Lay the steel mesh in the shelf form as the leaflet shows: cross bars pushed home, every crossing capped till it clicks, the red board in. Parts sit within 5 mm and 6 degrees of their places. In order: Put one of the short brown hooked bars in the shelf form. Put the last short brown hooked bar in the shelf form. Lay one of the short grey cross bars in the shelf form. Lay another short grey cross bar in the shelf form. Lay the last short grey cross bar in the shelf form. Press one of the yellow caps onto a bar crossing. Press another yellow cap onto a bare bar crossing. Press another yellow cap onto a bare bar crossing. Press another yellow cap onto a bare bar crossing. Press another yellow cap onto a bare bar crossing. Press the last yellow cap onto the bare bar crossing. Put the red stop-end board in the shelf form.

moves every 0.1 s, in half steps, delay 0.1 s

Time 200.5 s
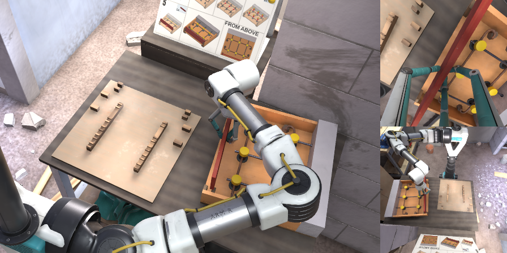C554 R543777442500600500595500470005t500485699i506504698m498504699e561694352

R497496499500502500500
R497498499501504502500
R499504498502506503500
R499512498503506505500
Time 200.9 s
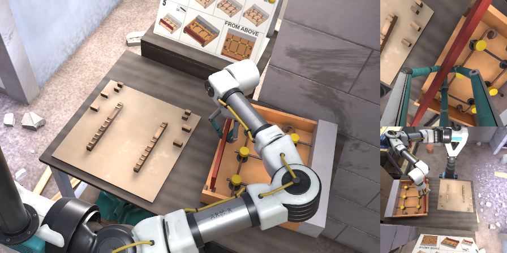C554 R543778442499600500595501468005t500485699i506504698m498504699e561694352

R499522498503506505500
R499528498
R499530498
R497526499
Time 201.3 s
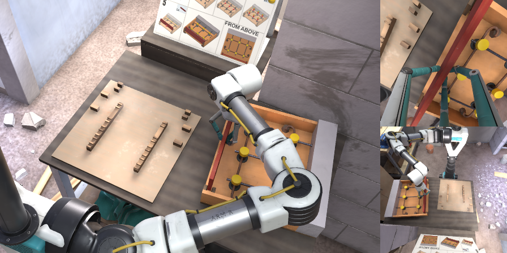C554 R544782442497600501594504465005t500485699i506504698m498504699e562697351

R497516499
R497506499
hold
hold
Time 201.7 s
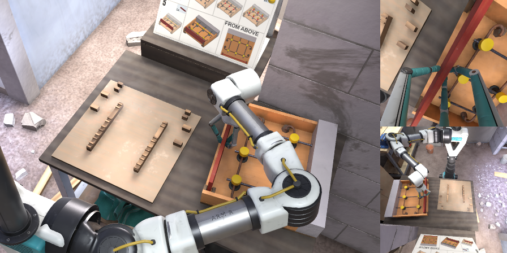C554 R544785442497600501594504465005t500485699i506504698m498504699e562698352

hold
R497500499498500501500
R497506499496500500500
R497518499
R497530499e498508513
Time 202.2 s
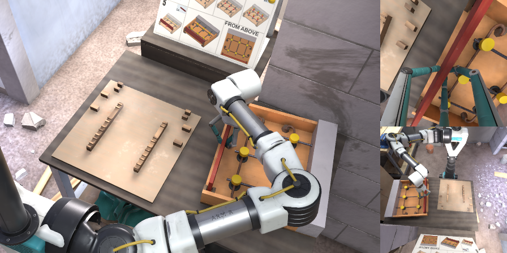C554 R544786442496600500594504465005t500485699i506504698m498504699e562698353

R497536499
R497536499500500500500
R497528499
R496518498
